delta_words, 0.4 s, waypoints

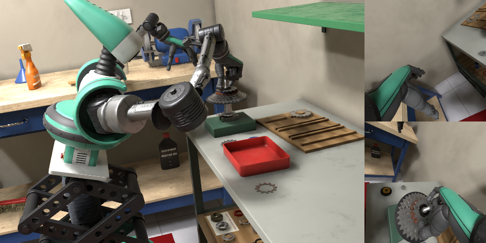R 108 350 1318, -3 100 0, 54 1 84, 37, tips 15 12 112, 15 82 112, 6 45 64, -10 43 56, -22 42 51. L -39 331 1696, 0 100 -1, -97 0 -23, 96, tips 15 12 123, 21 -106 124, 4 -106 125, -13 -107 122, -28 -104 102. Base. Camera 1315, -4 32 95, 99 12 0

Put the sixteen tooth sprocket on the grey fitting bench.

R left 2 up 22 tipaway 0 close 15t501515498i502485496m500500499r500500500l500500500 L left 1 tipaway 0 B500500500
